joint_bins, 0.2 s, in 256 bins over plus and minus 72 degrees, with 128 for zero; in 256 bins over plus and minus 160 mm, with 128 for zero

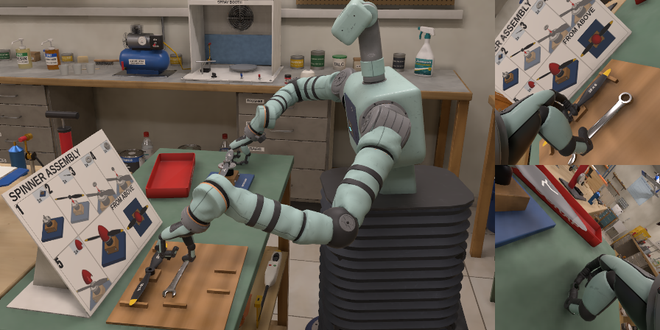R joints 51 71 -55 131 63 -96 113, 467 -247 -1, 0 0 -100, 98 -18 0, 4, tips 15 26 90, 16 47 92, 6 38 54. L joints 37 50 11 79 82 -94 13, 588 466 47, 1 0 -100, -98 19 -1, 14, tips 14 -20 91, 14 -58 91, 5 -37 62. Torso joints 200. Base. Camera 416 1499 683, 1 -93 -36, -100 -1 -1

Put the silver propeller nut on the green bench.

127 128 128 127 127 129 128 0 128 128 128 128 128 128 128 128 128 128 128 128 128 128 128 128 47 128 128 128 128 128 128 128 128 128 128 128 128 128
